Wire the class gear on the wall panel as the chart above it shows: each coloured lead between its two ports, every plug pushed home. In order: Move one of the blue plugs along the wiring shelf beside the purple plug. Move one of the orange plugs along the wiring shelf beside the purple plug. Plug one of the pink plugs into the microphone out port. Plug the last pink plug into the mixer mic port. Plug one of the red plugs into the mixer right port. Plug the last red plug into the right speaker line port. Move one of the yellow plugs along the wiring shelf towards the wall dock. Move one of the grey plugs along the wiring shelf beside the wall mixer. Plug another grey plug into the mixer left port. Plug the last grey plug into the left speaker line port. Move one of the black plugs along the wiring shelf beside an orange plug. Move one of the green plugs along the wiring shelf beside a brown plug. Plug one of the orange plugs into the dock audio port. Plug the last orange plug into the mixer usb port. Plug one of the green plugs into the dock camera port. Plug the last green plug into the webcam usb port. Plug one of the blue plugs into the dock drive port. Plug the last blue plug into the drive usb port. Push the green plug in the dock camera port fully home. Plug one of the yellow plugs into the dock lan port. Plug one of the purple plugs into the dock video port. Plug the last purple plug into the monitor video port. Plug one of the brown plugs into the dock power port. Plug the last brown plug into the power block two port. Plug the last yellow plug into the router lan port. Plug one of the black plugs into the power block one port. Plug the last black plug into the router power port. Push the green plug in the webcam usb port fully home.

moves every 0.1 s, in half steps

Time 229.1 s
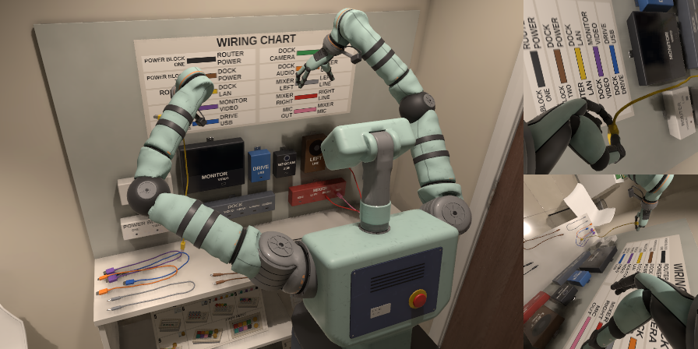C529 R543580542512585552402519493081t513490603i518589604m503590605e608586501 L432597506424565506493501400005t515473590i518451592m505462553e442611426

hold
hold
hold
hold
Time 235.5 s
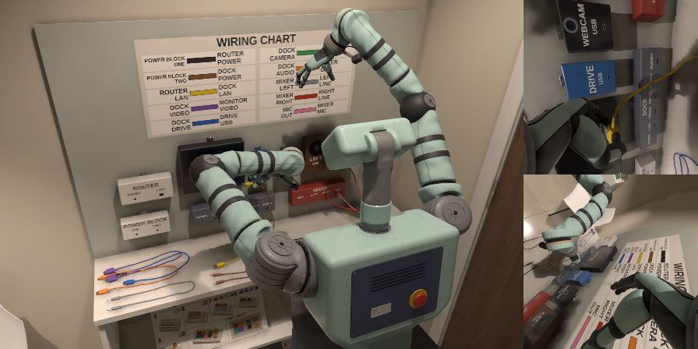C529 R544580542512585552402518493081t513490603i518589604m503590605e608586501 L491667530428568487519500402003t518472591i515451592m505462553e467620469

L496580515502484496500
L488580511502484496500
L478578508501486497500
L464572498501490497500
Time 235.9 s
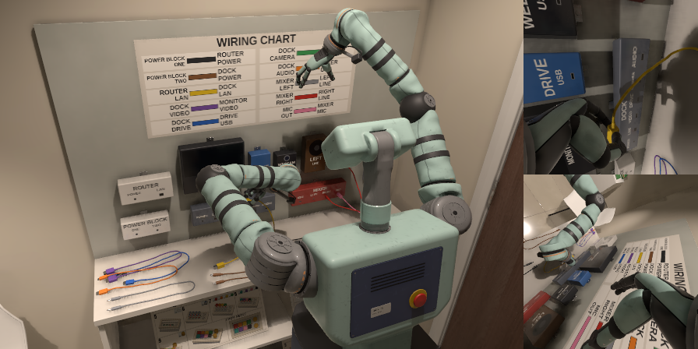C529 R544580542512585552402518493081t513490603i518589604m503590605e608586501 L487686532432570478530500405003t518472591i515451592m505462553e470630473

L452566490501494497500t500480487i505520485
L441556482501498497500t499482489i504519487
L435550477t498486492i503515490m500499499
L435550477501500497500t497490495i502511493
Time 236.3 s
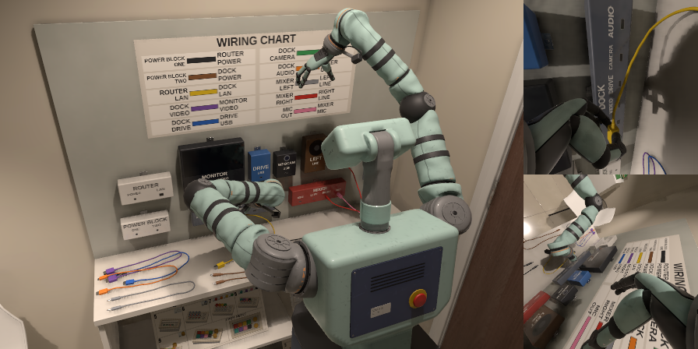C529 R543580542512585552402518493081t513490603i518589604m503590605e609586501 L474699529433571477532499405004t517472591i516450592m505462552e462638469

L435550477t498492496i502511494
L435550477
L436550478500498500500
L440554480
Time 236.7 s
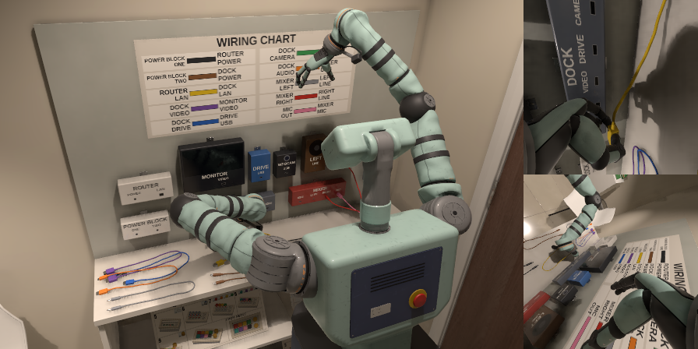C529 R543580542512585552402518493081t513490603i518589604m503590605e609586501 L461709525434571476533499406005t516473591i516451592m505461552e453645461

L446558481
L453556484t500489495i502511493m500501501
L461554486t500487493i502513491
L469546487t501485492i501515489
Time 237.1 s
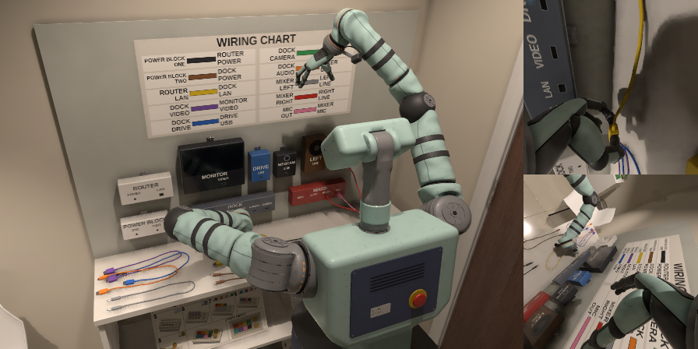C529 R543580542512585552402518493081t513490603i518589604m503590605e608586501 L450723521434571476534499406004t514473591i521451592m505462552e450652457

L479536490t503483490i498516488
L485526493t503484491
L492518496t502487494i502512493m500499499
L498510497t501489495i502510494
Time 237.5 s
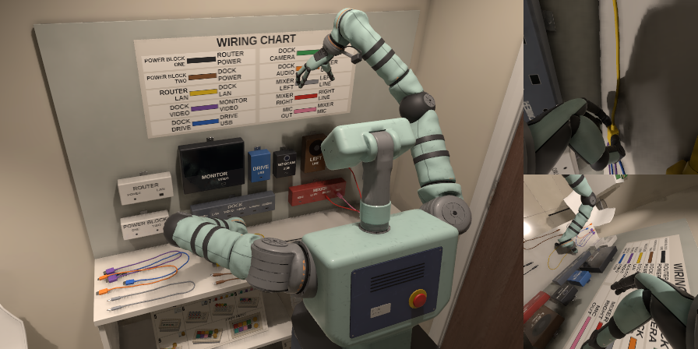C529 R543580542512585552402518493081t513490603i518589604m503590605e608586501 L446730520434571476533499406005t515474591i516451592m505462553e449656455

hold
Li500511493
Li502510494m500501501
Lt501492497i501508496
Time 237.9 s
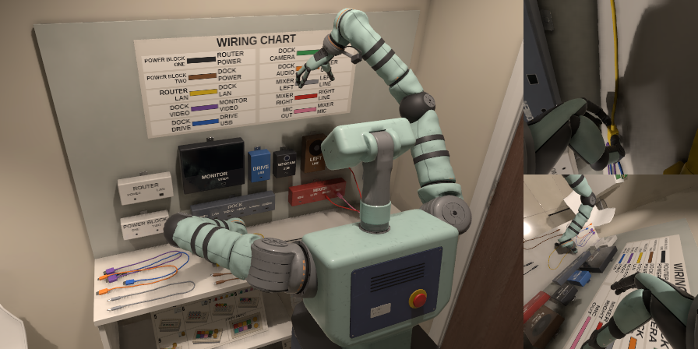C529 R543580542512585552402519493081t513490603i518589604m503590605e608586501 L446730520434571476533499406005t515473591i517451592m505462552e449656455

Lt500497499i499503499m500500501
Lt500501500i499500500m500499499
Lt500502500i500499500m500499499
Lt500502500i500498500
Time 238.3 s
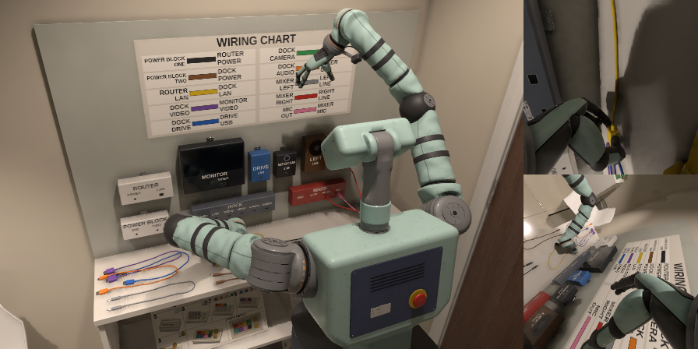C529 R543580542512585552402519493081t513490603i518589604m503590605e608586501 L446731520434572476533499406008t515475591i515449592m505461552e449656455

Lt500503500i499497500
Lt500506501i499493499m500501502
Lt499504500m500501505
Lt500501499m500503507
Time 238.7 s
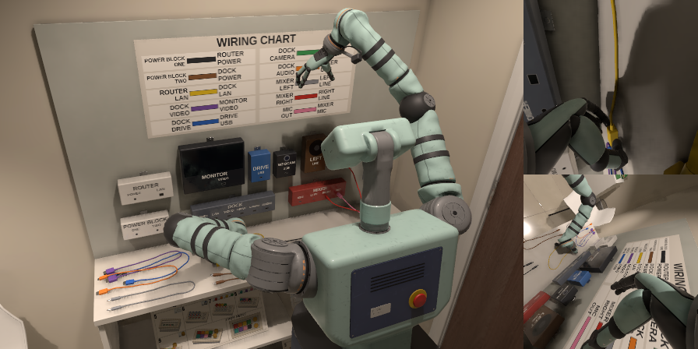C529 R543580542512585552402519493081t513490603i518589604m503590605e608586501 L446730520434572476533499406015t514480592i514444592m505462554e449656455

Lm500501506
Lm500500505
Lm500500504
L502494499m500500503
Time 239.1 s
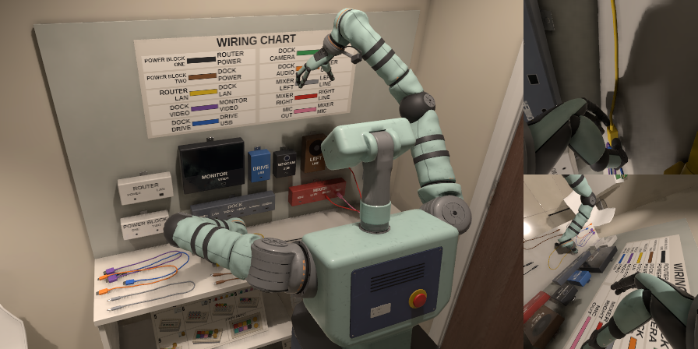C529 R543580542512585552402519493081t513490603i518589604m503590605e608586501 L446730520434572476533499406014t515479590i514442591m505464561e449656455

L502482499
L502468499
L502452496
L501438494e491462494
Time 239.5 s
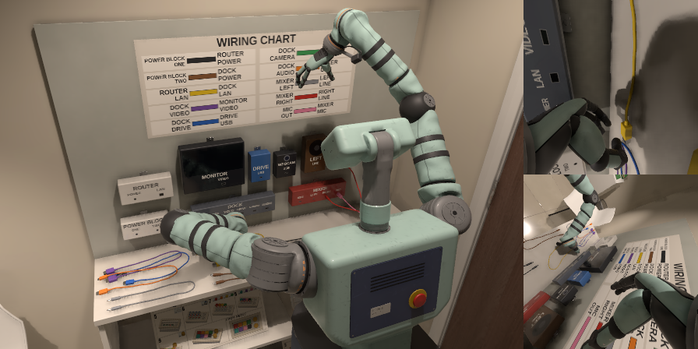C529 R543580542512585552402519493081t513490603i518589604m503590605e608586501 L446723520434572476533499406014t515479590i514442591m505464562e448653454

L505422489e488452489
L508412483e485450481
L508408480500500500500e486448476
L509404477500502500500
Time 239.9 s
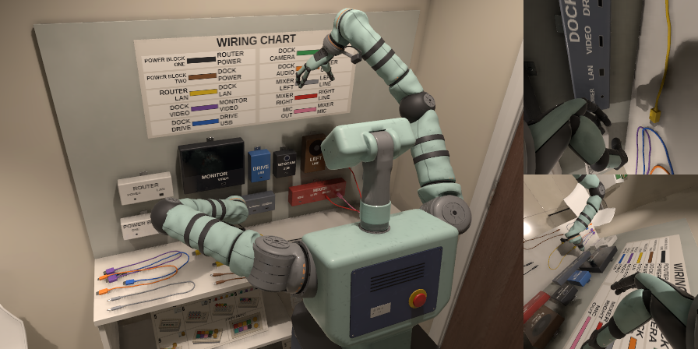C529 R543580542512585552402519493081t513490603i518589604m503590605e609586501 L447707517434572477533500405014t515479590i514442591m505464562e444641450

L509404477498510501500
L508404480498518501500
L506404481499522498500
L506402481500524500500
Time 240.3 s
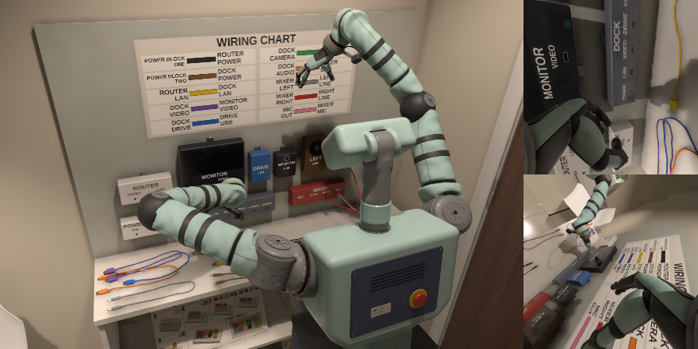C529 R543580542512585552402518493081t513490603i518589604m503590605e609586501 L448686513432572485521499402014t515479590i514442591m505464562e440630439

L508402483498524501500
L506402484498524501500
L506402484500526500500
L506410484500524500500
